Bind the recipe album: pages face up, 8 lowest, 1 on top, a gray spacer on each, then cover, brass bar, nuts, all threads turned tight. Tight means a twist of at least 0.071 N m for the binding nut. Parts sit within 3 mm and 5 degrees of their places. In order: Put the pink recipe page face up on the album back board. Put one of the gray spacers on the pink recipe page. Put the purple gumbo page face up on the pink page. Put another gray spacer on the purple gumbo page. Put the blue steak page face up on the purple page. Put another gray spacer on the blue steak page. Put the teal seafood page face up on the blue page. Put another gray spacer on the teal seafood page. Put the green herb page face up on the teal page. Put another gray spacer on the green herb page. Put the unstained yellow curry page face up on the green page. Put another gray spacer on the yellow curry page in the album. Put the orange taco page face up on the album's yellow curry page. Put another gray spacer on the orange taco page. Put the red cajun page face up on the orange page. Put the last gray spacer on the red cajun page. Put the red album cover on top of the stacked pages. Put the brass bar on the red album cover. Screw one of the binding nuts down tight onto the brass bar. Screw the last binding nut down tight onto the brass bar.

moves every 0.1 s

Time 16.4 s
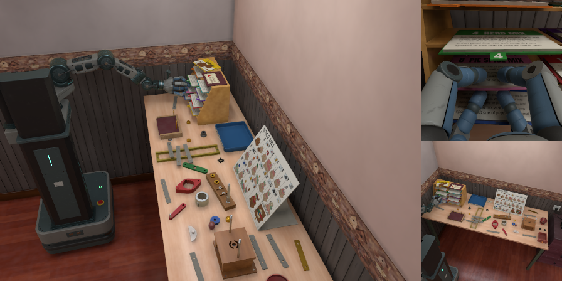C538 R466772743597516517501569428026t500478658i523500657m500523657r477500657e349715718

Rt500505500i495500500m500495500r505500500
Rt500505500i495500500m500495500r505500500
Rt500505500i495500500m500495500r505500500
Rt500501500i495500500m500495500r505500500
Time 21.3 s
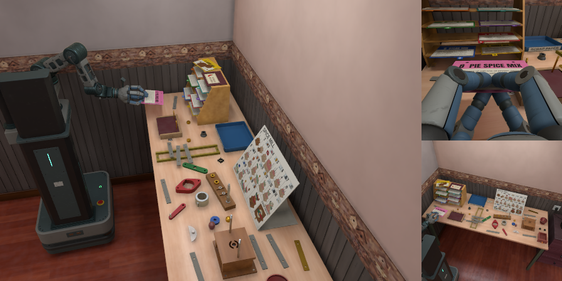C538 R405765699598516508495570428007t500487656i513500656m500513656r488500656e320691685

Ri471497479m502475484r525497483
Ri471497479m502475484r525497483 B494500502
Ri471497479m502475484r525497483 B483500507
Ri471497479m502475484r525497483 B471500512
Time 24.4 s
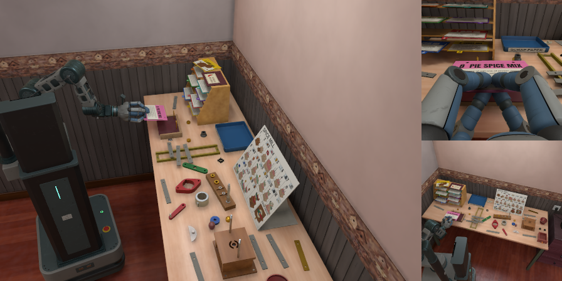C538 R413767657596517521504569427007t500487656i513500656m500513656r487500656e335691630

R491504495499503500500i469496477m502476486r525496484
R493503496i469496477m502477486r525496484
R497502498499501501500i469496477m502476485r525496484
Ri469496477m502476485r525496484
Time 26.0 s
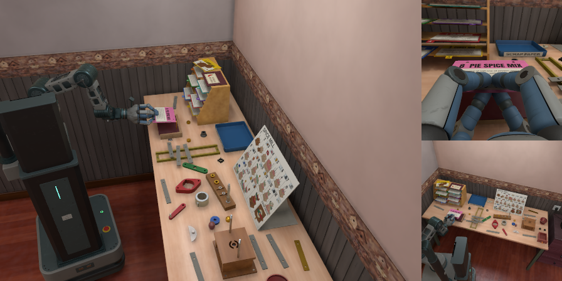C538 R426771659598511516504569427007t500487656i513500656m500513656r487500656e347698635

R511506502t501521487i469496476m503477486r524496484
R505506501501500499500t501521487i469496476m503477486r524496484
R501506501t501521487i469496476m503477486r524496484
R499506500500500500500t501521487i469496476m503477486r524496484
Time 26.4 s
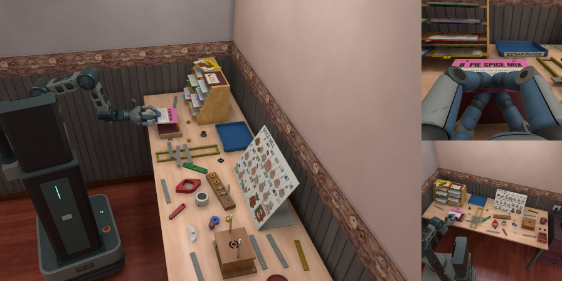C538 R428774659598510516505569428007t500487656i513500656m500513656r487500656e350702636

R500506500t501521487i469496476m503477486r524496484
R500504500t501521487i468496476m503477486r524496484
Rt501521487i468496476m503477486r524496484
Rt501521487i468496475m503477486r524495484
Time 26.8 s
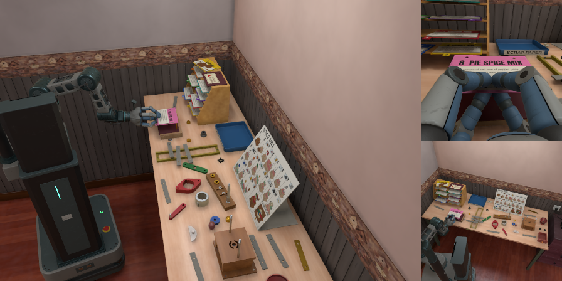C538 R429775659598510515504569428007t500487656i513500656m500513656r487500656e351704636

Rt501521487i468496475m503477486r524495484
Rt501521487i468496475m503477486r524495484
Rt501521487i468496475m503477486r524495484
Rt501521487i468496475m503478486r524495484
R501500499t501521487i468496475m503478486r524495484
Rt501521487i468496475m503478486r524495484
R500501500t501521487i468496475m503478486r524495484
R499502501t501521487i468496475m503478486r524495484
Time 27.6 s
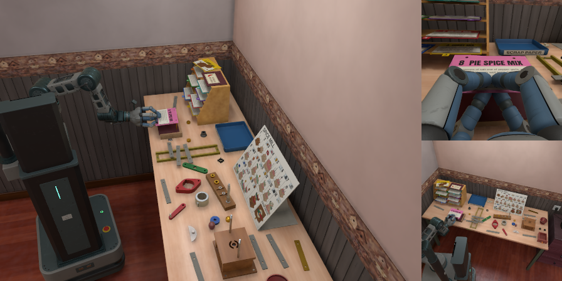C538 R429775659598510515504569428007t500487656i513500656m500513656r487500656e351704636

R499502501t501521487i468496475m503478486r524495484
R499501500t501521487i468496475m503478486r524495484
R499500499t501521487i468496475m503478486r524495484
R499500499t501521487i468496475m503478487r524495485
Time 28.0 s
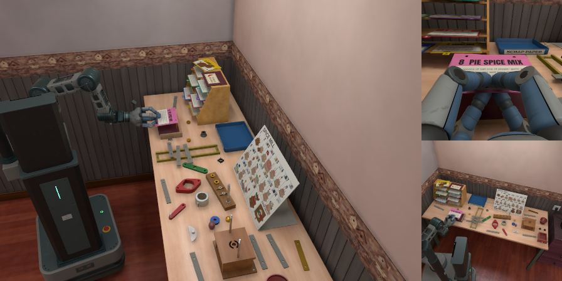C538 R428776659598510515504569428007t500487656i513500656m500513656r487500656e350704636

R500500499t501521487i468496475m503478487r524495485
R501500499t501521487i468496475m503478487r524495485
Rt501521487i468496475m503478487r524495485
R501500500t501521487i468496475m503478487r524495485
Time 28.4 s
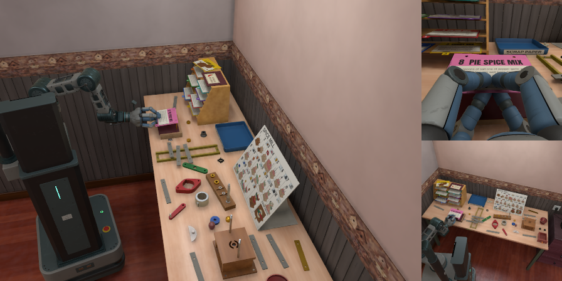C538 R429776659598510515504569428007t500487656i513500656m500513656r487500656e350704635

R501500501t501521487i468496475m503478487r524495485
R500500501t501521487i468496475m503478487r524495485
Rt501521487i468496475m503478487r524495485
R499500500t501521487i468496475m503478487r524495485
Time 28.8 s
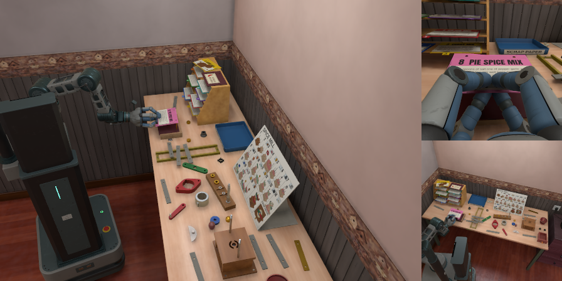C538 R429776659598510515504569428007t500487656i513500656m500513656r487500656e351704636

Rt501521487i468496475m503478487r524495485
Rt501521487i468495475m503478487r524495485
Rt501521487i468495475m503478487r524495485
Rt501521487i468495475m503478487r524495485
R500499500t501521487i468495475m503478487r524495485
R500495499t501521487i468495475m503478487r524495485
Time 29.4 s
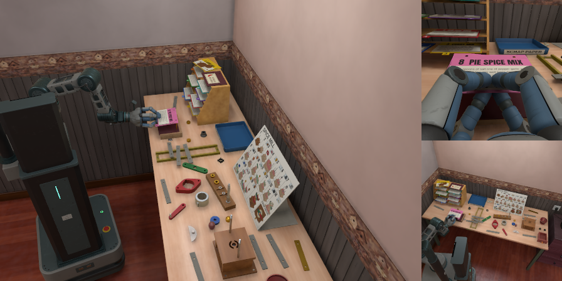C538 R429776659598510515504569428007t500487656i513500656m500513656r487500656e351704636

R500491498501499500500t501521487i468495475m503478487r524495485
R500490497501498501500t501521487i468495475m503478487r524495485
R499492498i468495474m503478487r524495484
R500497499i467495474m503479487r524495484
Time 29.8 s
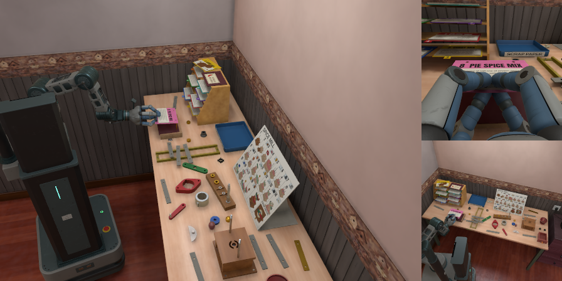C538 R428772658598511517505570428007t500487656i513500656m500513656r487500656e348701634

R500503500500499500500i467495474m503479487r524495484
R500505500t501521487i468495475m503479488r524495485
R500506500t501521487i468495475m503479488r524495485
R500505500i468495474m503479487r524495484
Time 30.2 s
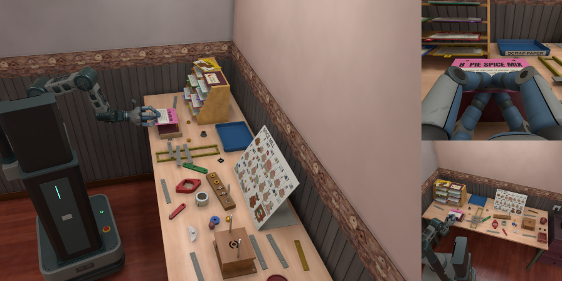C538 R428774658598511518506570428007t500487656i513500656m500513656r487500656e348703633

R500503500i467495474m503479487r524495484
Ri467495474m503479487r524495484
R500501500t501521487i467495475m503479488r524495485
Rt501521487i467495475m503479488r524495485
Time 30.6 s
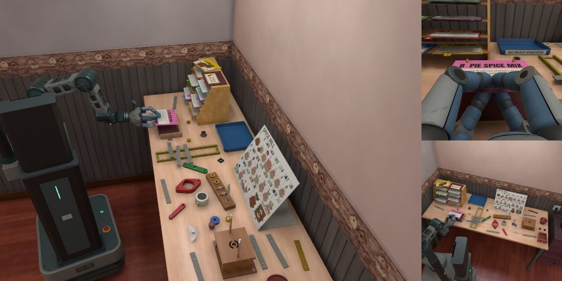C538 R428775658598511518506570428007t500487656i513500656m500513656r487500656e348704633

Ri467495474m503479487r524494484
Ri467495474m503479487r524494484
R500501500500500501500t500511494i482497489m502489494r512497493
R500503500t500499500i500500501m500500501r500500501
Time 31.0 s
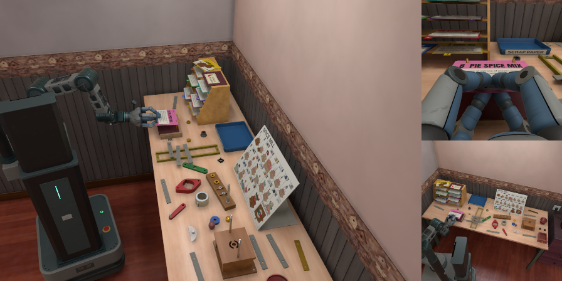C538 R428775658598511518505570428008t500487656i513500656m500513656r487500656e348704633

R501506500500499502500t500498500i502500500m500502500r498500500
R501509500500498503500t500496500i504500500m500504500r496500500
R502510499500498504500t500493500i507500499m500508500r492500500
R502511499499498505500t500491500i509500500m500510500r490500500
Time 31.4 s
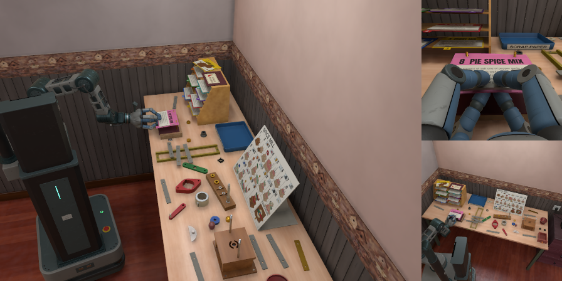C538 R429779658597515520504570428017t500482657i517500656m500518656r483500656e349704632

R502509499499498504500i508500501m500508501r492500501
R501507499500498503500t500497501i504500501m500503501r496500501
R499504500r499500501
R497502499
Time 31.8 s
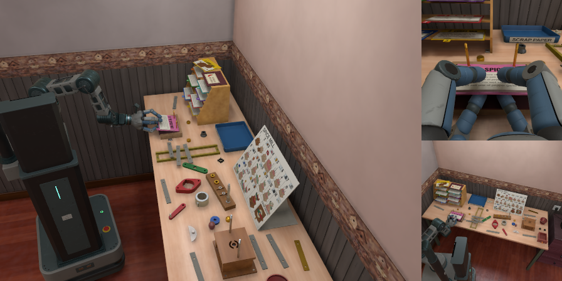C538 R429782658596519522503570428030t500475658i524500657m500524657r476500657e350705631

R494502499t500501500
R490502498
R489503497
R489503497
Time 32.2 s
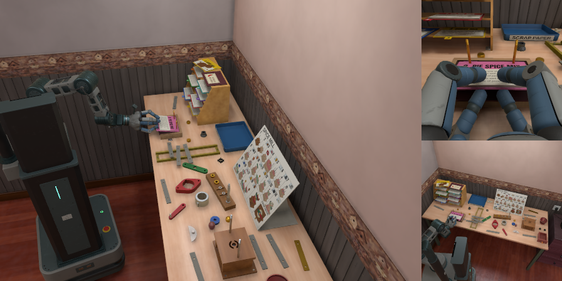C538 R426783657595520522503569428029t500476658i524500657m500524658r476500658e347706630

R490504497
R491505497
R492506498
R494505499
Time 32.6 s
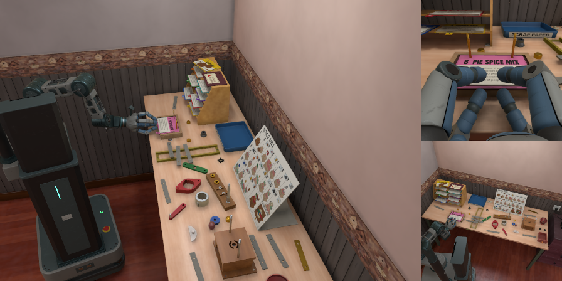C538 R422785656595520522503570428029t500476658i524500657m500524658r476500658e344708628

R495500499
R496493499
R495486499
R495480498
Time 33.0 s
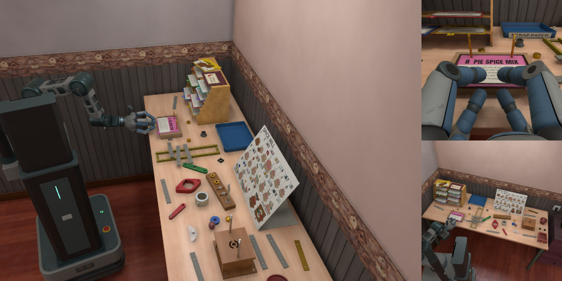C538 R420782656595520522503569428029t500476658i524500657m500524658r476500658e343706628

R495480498
R496484499
R497490500
hold
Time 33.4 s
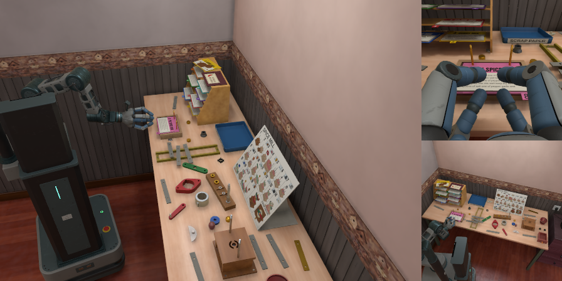C538 R418776655595520522503569428029t500476658i524500657m500524658r476500658e340699627

hold
hold
R499493500t500492500i507500500m500508500r493500500
R497486499
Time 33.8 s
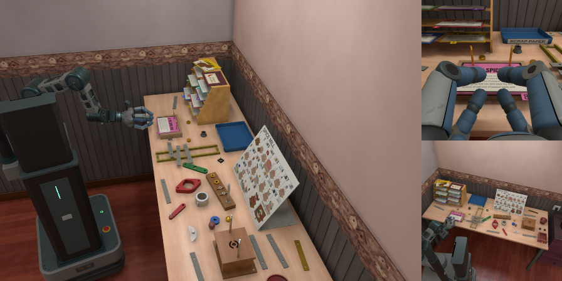C538 R418775655595520522503569428031t500475658i525500657m500525658r475500658e340698627

R497480498499499501500
R498477496498498502500t500498500m500503500
R500476494496497503500
R502479491493495504500
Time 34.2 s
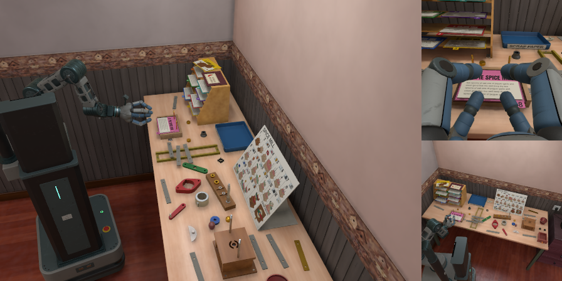C538 R417765654594523524503567426044t500468658i531500657m500532658r469500658e337687626

R506486488491492505500
R509494485489490507500
R511500484487489508500
R512502484487489508500
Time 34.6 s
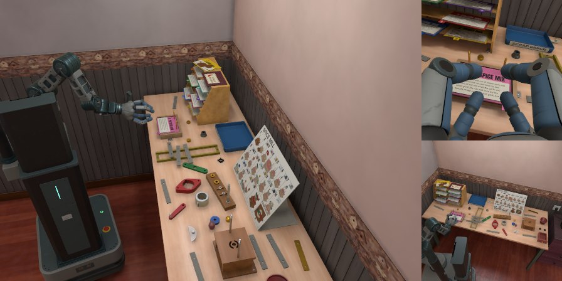C538 R420762648588536532508555417044t500468658i531500657m500532658r469500658e333678623

R512503484487489508500
R513503484487489509500
R513503484487489509500
R512503484487489509500
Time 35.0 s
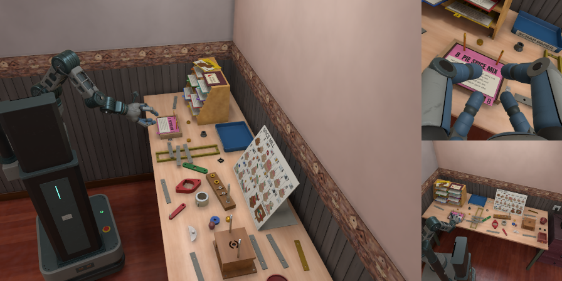C538 R425764642577552537516540410044t500468658i531500657m500532658r469500658e334675621

R512503484487489509500
R513503485486489509500
R513503485486489508500
R513503486487488508500
